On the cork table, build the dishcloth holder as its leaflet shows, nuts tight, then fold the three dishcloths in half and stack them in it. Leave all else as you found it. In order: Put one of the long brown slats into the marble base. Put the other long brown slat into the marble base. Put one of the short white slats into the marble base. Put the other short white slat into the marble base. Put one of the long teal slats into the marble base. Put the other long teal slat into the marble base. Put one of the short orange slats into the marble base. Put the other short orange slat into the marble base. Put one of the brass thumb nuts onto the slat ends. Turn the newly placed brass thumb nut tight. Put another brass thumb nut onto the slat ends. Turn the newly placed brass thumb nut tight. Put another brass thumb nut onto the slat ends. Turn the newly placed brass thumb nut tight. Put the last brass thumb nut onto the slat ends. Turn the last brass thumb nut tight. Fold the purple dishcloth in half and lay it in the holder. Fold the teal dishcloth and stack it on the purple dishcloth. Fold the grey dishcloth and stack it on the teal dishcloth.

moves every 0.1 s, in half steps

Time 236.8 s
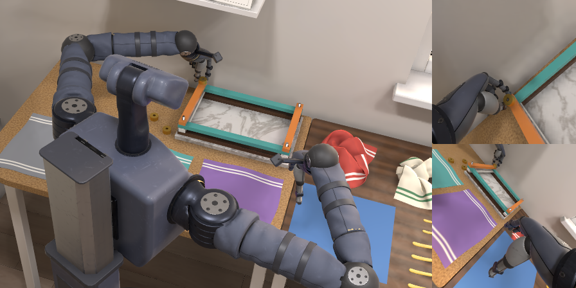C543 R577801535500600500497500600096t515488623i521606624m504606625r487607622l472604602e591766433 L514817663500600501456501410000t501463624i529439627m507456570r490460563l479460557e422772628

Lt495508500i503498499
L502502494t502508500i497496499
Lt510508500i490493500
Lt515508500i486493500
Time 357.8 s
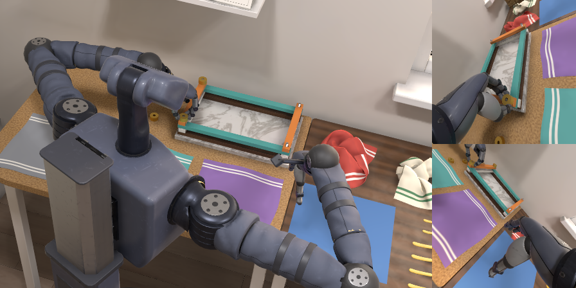C543 R577801535500600500497500600096t515488623i521606624m504606625r487607622l472604602e591767433 L501817615501600500405501468017t516471624i523437626m506441625r490457556l478458551e398772620

L498500496499506502500
L498500496500506500500
L498500496500508500500
L498500496500510503500
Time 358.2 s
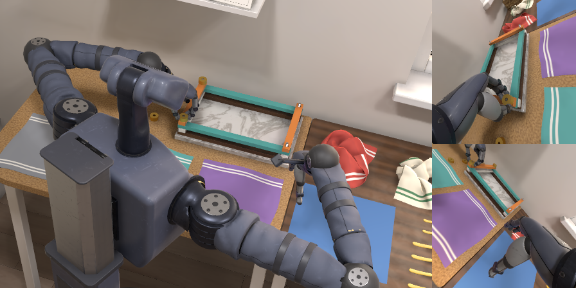C543 R577801535500600500497500600096t515488623i521606624m504606625r487607622l472604602e591767433 L501817615501600500404501471017t516471624i523437626m506441625r490457556l478458551e397772620

hold
L498500496500506500500t498471488i498521491
hold
L498500496499504502500
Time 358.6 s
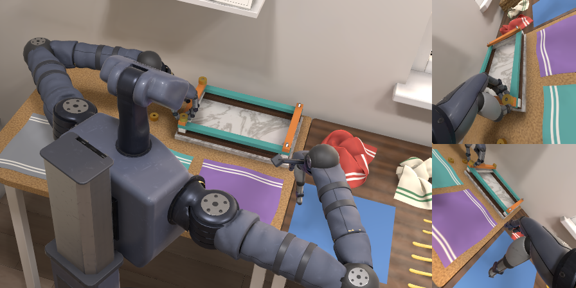C543 R577801535500600500497500600096t515488623i521606624m504606625r487607622l472604602e591767433 L501817615501600500403501475017t516471624i525437625m506441625r490457556l478458551e397772620

L498500496499504502500
L498500496500506500500
L498498499500500500500
hold
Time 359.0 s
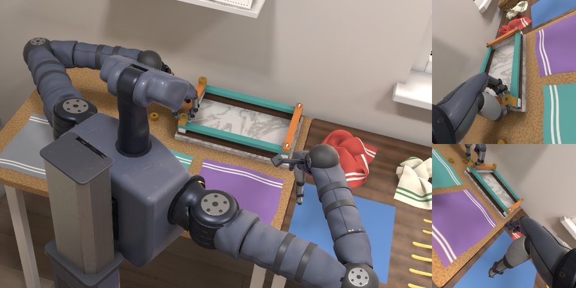C543 R577801535500600500497500600096t515488623i521606624m504606625r487607622l472604602e591767433 L501817615500600500403500475017t516471624i525437625m506441625r490457556l478458551e397772620

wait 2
Li496520492m499510496
Lt498478493i497515495m499507497
Lt499492498i499505498m500503499
Lt500501500i500499500m501499500
Lt500502500i500498500m501498500
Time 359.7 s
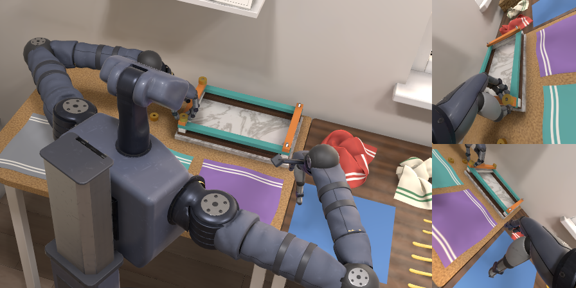C543 R577801535500600500497500600096t515488623i521606624m504606625r487607622l472604602e591767433 L501817615500600500403500475020t516473624i526436626m506440625r490457556l478458551e397772620

Lt500503500i500497500m500497500
Lt500504500i500497500m500496500
Lt500508500i499492500m500487500r500502504l500501504
L500500500t500505501r500501504l500501503
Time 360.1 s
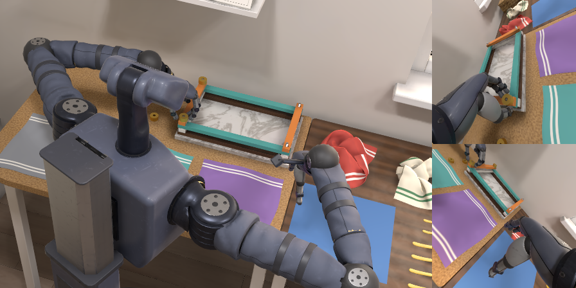C543 R577801535500600500497500600096t515488623i521606624m504606625r487607622l472604602e591767433 L501817615500600500403500475033t516478624i525430626m506431625r490458558l478459552e397772620

Li499495500m500492500r500502507l501502506
Li499499500m500499500r500500504l500500503
Lr500500504l500500503
Lr500500502l500500502
Lr500500502
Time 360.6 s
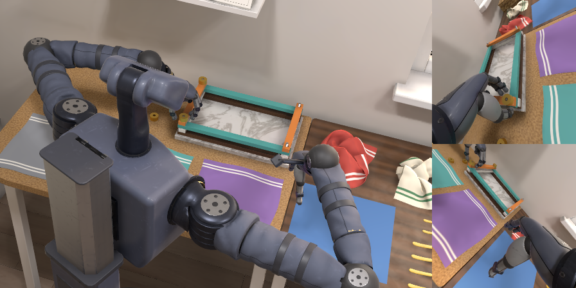C543 R577801535500600500497500600096t515488623i521606624m504606625r487607622l472604602e591767433 L501817615500600500403500475037t515480625i524427626m506427625r490459564l478460558e397772620

hold
Lr500500501l501500501
L500496500r500501501
L500492500
L500486500r500501501l500501501
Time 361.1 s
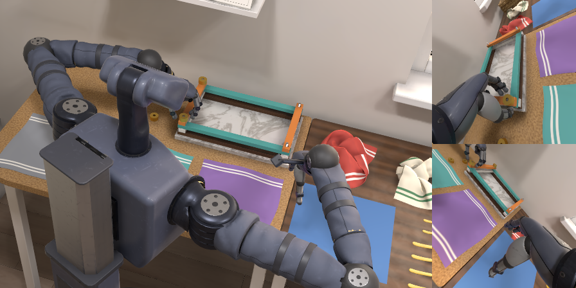C543 R577801535500600500497500600096t515488623i521606624m504606625r487607622l472604602e591767433 L501816615500600500403500475037t515480625i524427626m506427625r490460565l479460559e397772620

L500482500
L500480500
L499480502
L499486502
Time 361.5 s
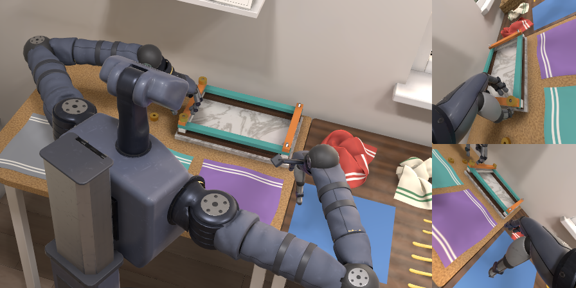C543 R577801535500600500497500600096t515488623i521606624m504606625r487607622l472604602e591767433 L501812616500600500403500476037t515480625i524427626m506427625r490460566l478461560e397771620

hold
hold
hold
L497500500500494500500
L495500503500490500500
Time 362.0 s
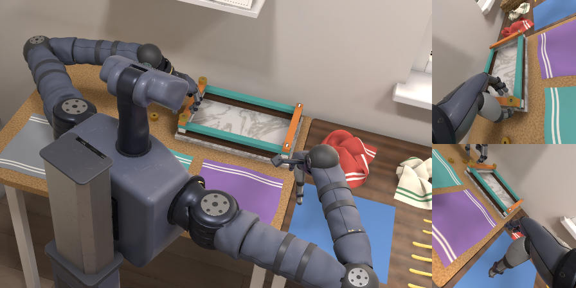C543 R577801535500600500497500600096t515488623i521606624m504606625r487607622l472604602e591767433 L500811616500600500403500474037t515480625i524427626m506427625r490460566l478461560e397770620

L492500504500484500500
L489500504500478500500
L486498504500474500500
L482498506500470500500
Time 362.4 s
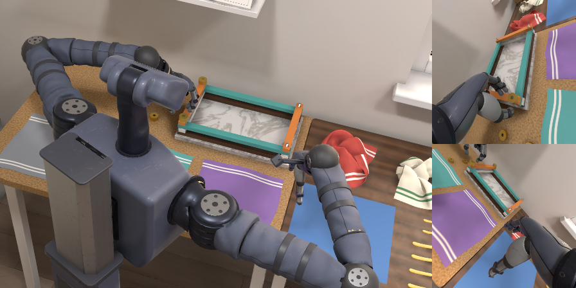C543 R577801535500600500497500600096t515488623i521606624m504606625r487607622l472604602e591767433 L498811616500600500409500459037t515480625i524427626m506427625r490460566l478461560e396770620

L482498506500468500500
L483500505500468500500
L485500506500470500500
L485498506502470501500
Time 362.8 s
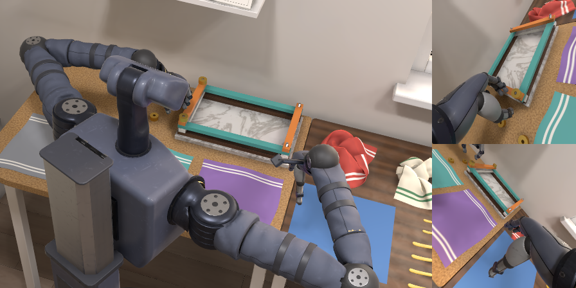C543 R577801535500600500497500600096t515488623i521606624m504606625r487607622l472604602e591767433 L494811618501600500421500439037t516480625i524427626m506427625r490460566l478461560e395770619

L482498506500468503500
L482498506500468500500
L485498506500470500500
L483500505500470500500e512490504
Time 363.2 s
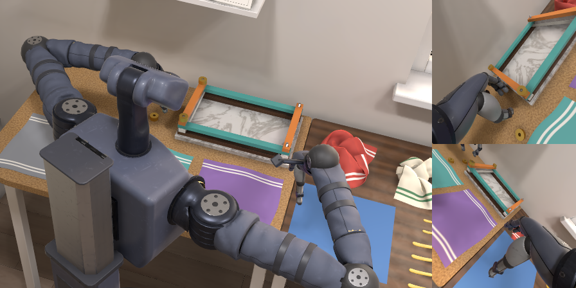C543 R577801535500600500497500600096t515488623i521606624m504606625r487607622l472604602e591767433 L491811619500600500438500422037t516480625i524427626m506427625r490460566l478461560e396770620

L483502502500468500500e509492505
L482504501500468500500
L483506499500470503500
L481508498500470503500
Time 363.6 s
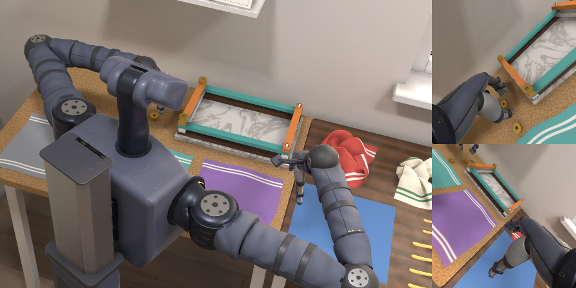C543 R577801535500600500497500600096t515488623i521606624m504606625r487607622l472604602e591767433 L487812619500600500458500409037t516480625i524427626m506427625r490460566l478461560e399770621

L482510496500468500500
L481510495500468500500
L481510495499470502500
L482508496500470500500
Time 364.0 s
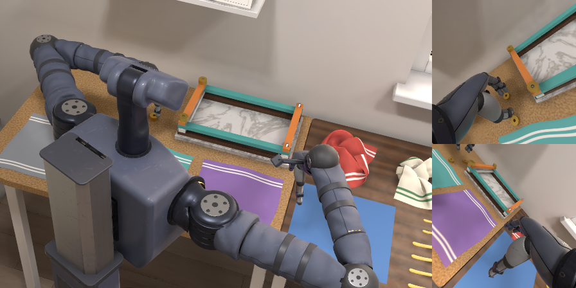C543 R577801535500600500497500600096t515488623i521606624m504606625r487607622l472604602e591767433 L482814619500600500481500402037t516480625i524427626m506427625r490460566l478461560e402771622

L481508498500468500500
L480510497499468502500
L481510495499468502500e518496507
L482508496502470501500e521484506
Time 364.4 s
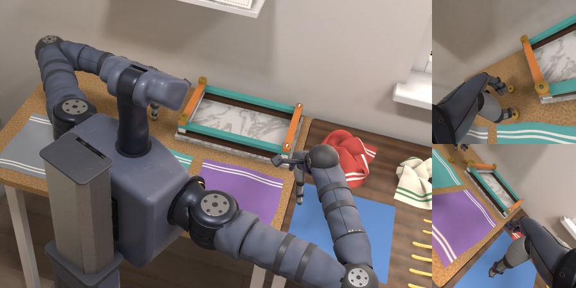C543 R577801535500600500497500600096t515488623i521606624m504606625r487607622l472604602e591767433 L478816618500600499506499400037t516480625i524427626m506427625r490460566l478461560e405771624

L484508498502474501500e513482506
L485508496500476500500e511484506
L488504498500482500500e507482501
L493502499499488502500e506488502
